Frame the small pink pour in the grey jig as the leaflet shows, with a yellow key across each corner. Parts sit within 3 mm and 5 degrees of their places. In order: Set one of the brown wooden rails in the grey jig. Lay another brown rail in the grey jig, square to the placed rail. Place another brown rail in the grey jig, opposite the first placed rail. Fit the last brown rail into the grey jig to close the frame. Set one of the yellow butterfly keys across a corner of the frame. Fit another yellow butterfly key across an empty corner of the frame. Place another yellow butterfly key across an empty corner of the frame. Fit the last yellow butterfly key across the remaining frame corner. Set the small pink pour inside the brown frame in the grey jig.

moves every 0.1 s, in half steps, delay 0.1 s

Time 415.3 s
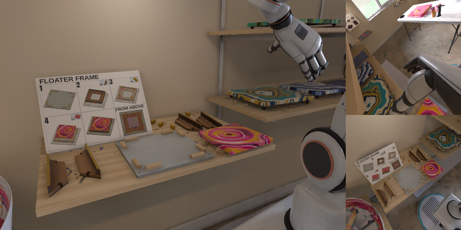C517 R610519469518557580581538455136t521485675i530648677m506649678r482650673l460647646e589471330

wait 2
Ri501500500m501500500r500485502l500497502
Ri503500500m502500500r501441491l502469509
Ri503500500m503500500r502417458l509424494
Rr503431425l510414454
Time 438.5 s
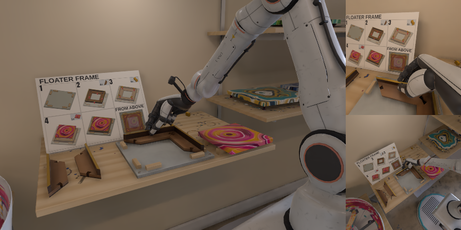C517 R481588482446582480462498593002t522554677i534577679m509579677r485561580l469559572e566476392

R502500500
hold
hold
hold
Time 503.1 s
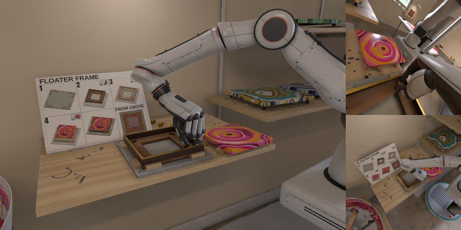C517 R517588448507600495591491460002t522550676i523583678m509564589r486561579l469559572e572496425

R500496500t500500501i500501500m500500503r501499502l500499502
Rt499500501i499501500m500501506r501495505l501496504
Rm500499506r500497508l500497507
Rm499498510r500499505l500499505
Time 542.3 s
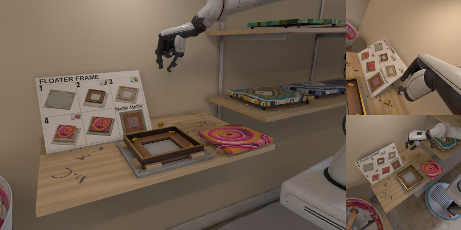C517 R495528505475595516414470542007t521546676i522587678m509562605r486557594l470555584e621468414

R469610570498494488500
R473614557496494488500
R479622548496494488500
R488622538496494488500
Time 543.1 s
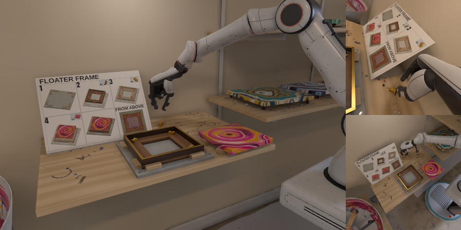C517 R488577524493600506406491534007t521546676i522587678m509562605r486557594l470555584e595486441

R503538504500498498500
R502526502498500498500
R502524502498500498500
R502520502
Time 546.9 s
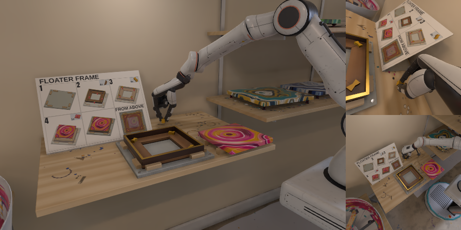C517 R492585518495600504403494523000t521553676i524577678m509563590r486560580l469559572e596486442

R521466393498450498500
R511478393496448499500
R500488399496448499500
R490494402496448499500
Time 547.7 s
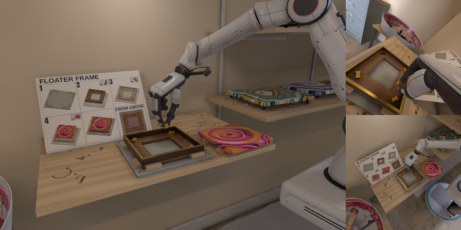C517 R493578475494600501414495450000t521553676i524577678m509563590r486560580l469559572e598480432

R462516401496448499500
R459518399496450501500
R461520397496452501500
R466520402496456501500
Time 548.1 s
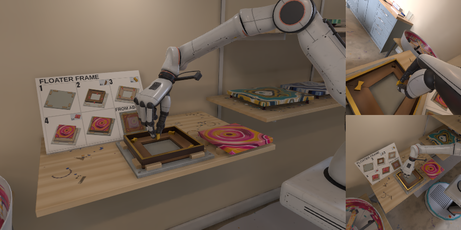C517 R485581453495600497439494421000t522553676i524577678m509564589r486561579l469559572e587486432

R481518418496468501500
R496514436498478500500
R507510454498486500500
R509510470498492500500
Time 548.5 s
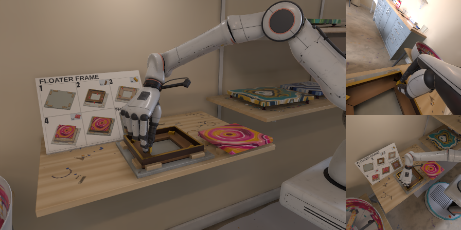C517 R480585435496600495461493408000t522553676i524577678m509564589r486561579l469559572e579491428

R508506487
hold
hold
hold
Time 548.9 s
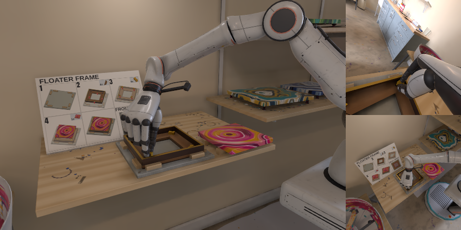C517 R481587431496600494465493407000t522553676i524577678m509564589r486561579l469559572e579490427

Rt504518494
hold
hold
R504500499500510502500
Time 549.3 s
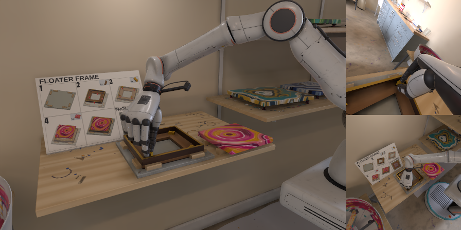C517 R481587431496600494465493407000t522553676i524577678m509564589r486561579l469559572e579490427

R504502499501516504500
R504502499501512504500
R502502500
R502502500
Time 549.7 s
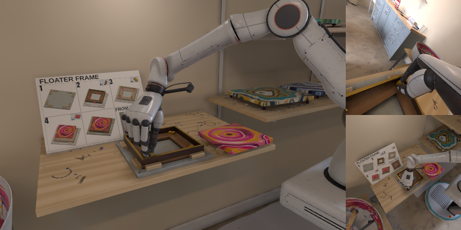C517 R481588431494600494457492410000t522553676i524577678m509564589r486561579l469559572e581488426

R504502499
R504504499
hold
R502502500
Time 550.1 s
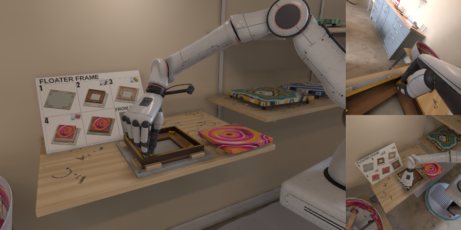C517 R481588431493600494457492410000t522553676i524577678m509564589r486561579l469559572e581488426

hold
hold
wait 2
Rt502509497i501491497
R504500499t500501500i500499500
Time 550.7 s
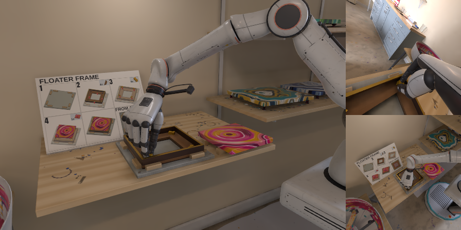C517 R481589431494600494457492410000t522553676i524578678m509564589r486561579l469559572e581488426

R504498499t500499500i500501500
R504498501t500498500i500501500
R505496503t501498500i500502500
Rt501497500i500502499
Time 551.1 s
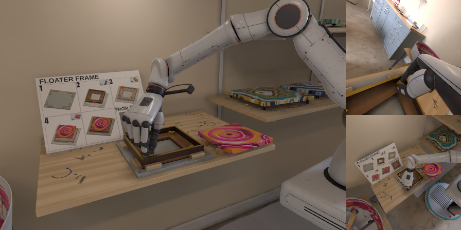C517 R481588432494600494457492410000t522552676i524580679m509564589r486561579l469559572e581488426

Ri500502499
Rt500499500m500500501r500500501l500500501
Rt499500500i499503500m500501505r500500504l500500504
Rm500498509r500498505l500499505
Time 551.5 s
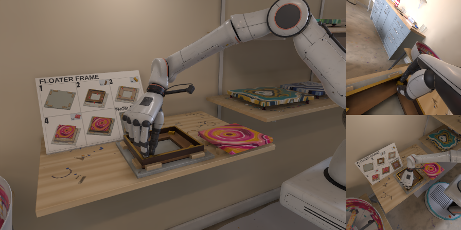C517 R481588432493600494457492410003t522549676i524582678m509564589r486561579l469559572e582488426

R502496500m500498511r500497509l501497508
R502494500m500499506r500498507l501498505
R502488500m499501505r500500505
R504482499m499500503r500500503l501500502
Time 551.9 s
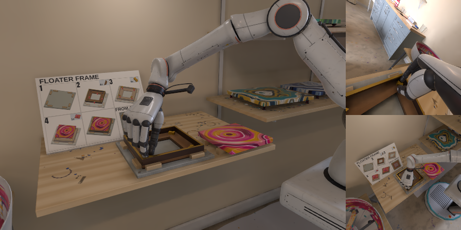C517 R481588432494600494457492410003t522549676i523584678m509562600r486558589l469557580e582488426

R504474499m500500503r500500503l500500502
R502468498m500500502l500500502
R499464492500498500500m500500502r500499502l500499502
R493460469500492500500m500499502
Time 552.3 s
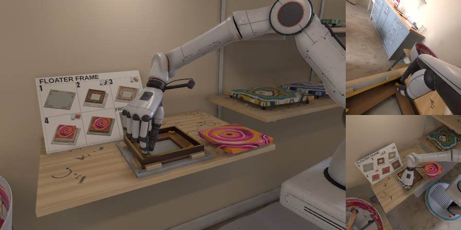C517 R481583432493600494457492410003t522549676i523584678m509563603r486558592l469557583e583487426

R487460445500488500500l501499501
R485476430500486500500l501500501
R485494430500488500500
R489504445500492500500
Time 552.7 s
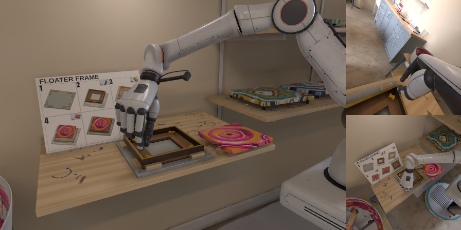C517 R478576421494600494464492407002t522549676i523584678m509562605r486557594l470556584e582486422

R492500463498494500500
R499498482
hold
hold
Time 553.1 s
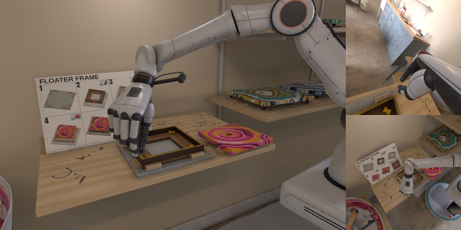C517 R476577413494600494469492405002t522549676i523584678m509562605r486557594l470556585e580487419

R502498500
B500499500
B499492500
B497479500
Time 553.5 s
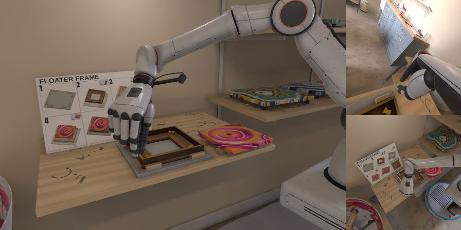C517 R476577413494600493469492405002t522549676i523584678m509562605r486557594l470556585e580487419

B495464500
B494452500
B494445500
B493443500
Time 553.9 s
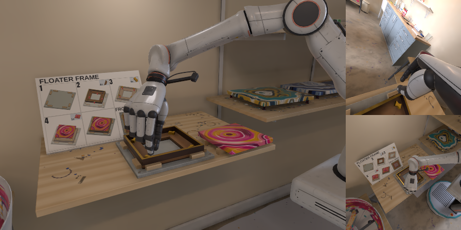C517 R489577419495600493469492405002t522549676i523584678m509562605r486557594l470556585e593487425

B493445500
B494450500
B496460500
B497474500
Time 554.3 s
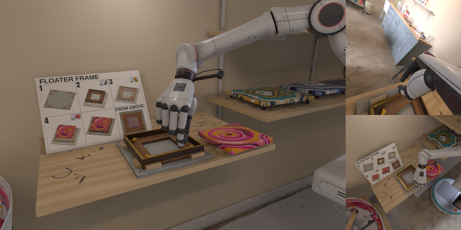C517 R513576431494600493469492405002t522549676i523584678m509562605r486557594l470556585e618487438

B498488500
hold
R500500498
hold
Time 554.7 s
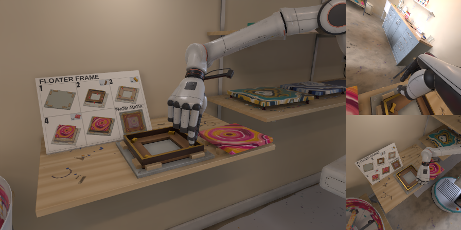C517 R517577433494600493469492405002t522549676i523584678m509562605r486557594l470556585e621487439

hold
hold
hold
hold
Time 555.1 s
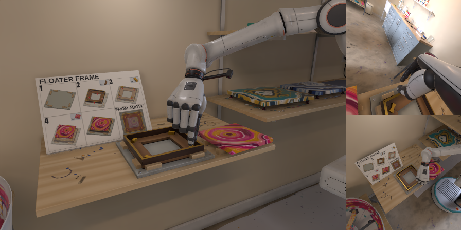C517 R517577433494600493469492405002t522549676i523584678m509562605r486557594l470556585e621487439

Rt500498501i499503501m500500501
Rt499486503i500516503m499500511
Rt499465504i501532504m498510540
Rt500450501i505542502m498547565
Rt501452496i509545497m498576556
Rt501469495i508529496m502567528
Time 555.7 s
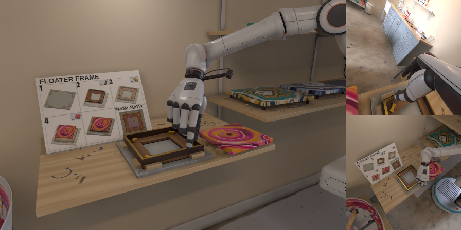C517 R517577433494600493469492405059t521515681i524617682m507574650r486557594l470556585e621487439

Ri506517496m503541505
Ri503506498m502518499
hold
hold
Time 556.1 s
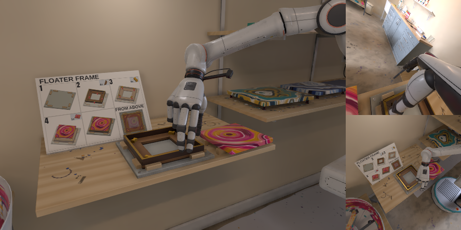C517 R517577433494600493469492405136t522485675i533647678m509646678r486557594l470556585e621487439

Rm500501500
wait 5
R511496502502498500500t500508501i500498500m500496500
R519494505504496501500t500514501i500493500m500491500
R529492505508492501500t500516501i500491499m500488500
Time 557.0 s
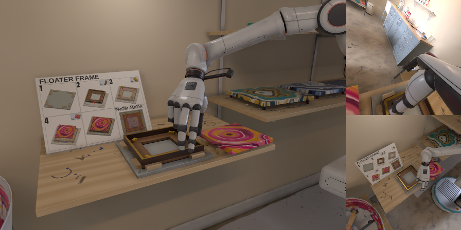C517 R518577433494600494470493405133t522490676i533642679m509647678r486557594l470556585e621487439

R538490508510488500500t499513500m500488500
R544488509512486500500t499513500i501493499m500488500
R549488512516482501500t500514500i501489500m500488500
R553490512520480501500t500514500i500487500m500488500
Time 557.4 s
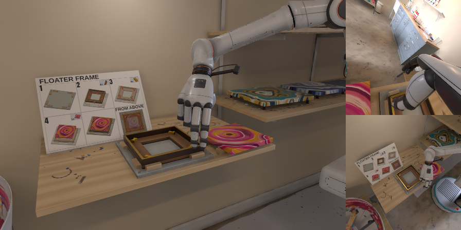C517 R526575436493600502479500402102t521508676i534632678m509631678r486557594l470556585e626483438

R555492511522478498500t500512500i500487500m500488500
R555492511522476498500t500510500i500487500m500488500
R553494512522476498500t500507500i500487500m500488500
R555496511522476500500t500501500i500495500m500490500
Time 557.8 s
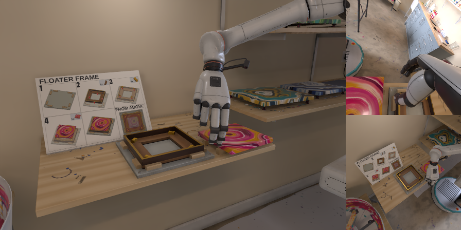C517 R537574439490598516495516401070t521523677i534614678m509615678r486557594l470556585e634477434

R553498512522476500500t500501500i500495500m500495500
R553498512522476498500t500499500i500499500m501500500
R553500512522476498500t500507499i500495499m500498499r500501498l500500498
R555502511524476498500t500501500i500499500m500499500r500501500l500499500
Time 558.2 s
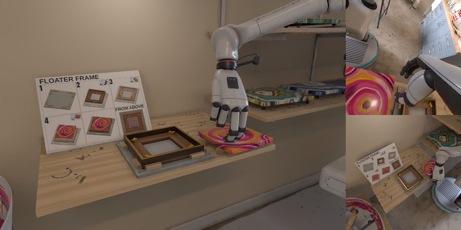C517 R548573442485594530513532406063t521525677i534608678m509609678r486557594l470556585e643473430

R555502513522478498500t500506499i500497500m500496499r500500498l500500499
R555504513522478500500t500498501i500501501m500500501r500500501l501500501
R557508513522478500500
R555510513520480499500
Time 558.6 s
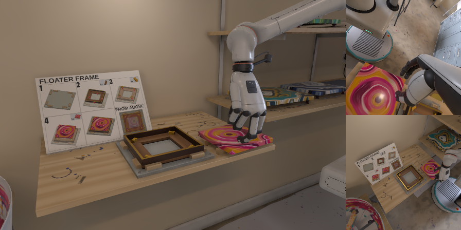C517 R559574446477588543528548417057t521528676i534606678m509606678r486557593l470556584e654469426

R551510512516484499500t500499500
R544512511512488500500
R538512510510490498500
R528510508506494497500
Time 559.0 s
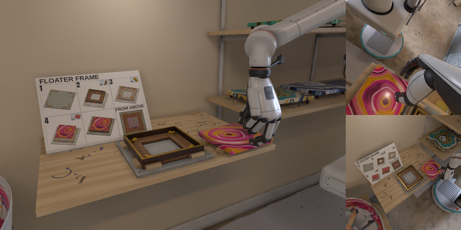C517 R568577449471582549537557427060t521526677i534607678m509607678r486558594l470556584e664467424

R517508505502496500500
R509504505
hold
R502498500500502498500
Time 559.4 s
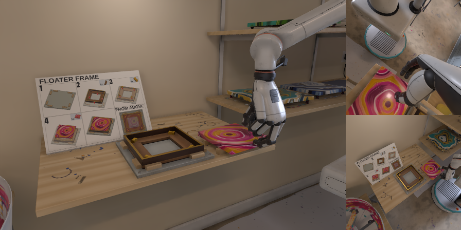C517 R571578450470581550539558429060t521526677i534607678m509607678r486558594l470556584e667467423

hold
hold
R502500502
hold
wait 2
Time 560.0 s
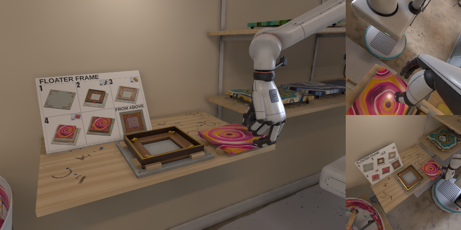C517 R571578450471581550539558429060t521526677i534607678m509607678r486558594l470556584e666467423

hold
hold
R503500504
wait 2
R502498500
hold
R502502502500500502500
R501512504499498504500
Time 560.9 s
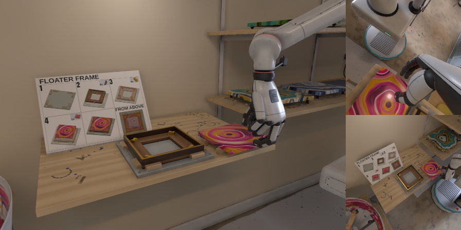C517 R571578450471581550539558429060t521526677i534607678m509607678r486558594l470556584e666467423

R501522504
R501532504
R499534504
R501534504
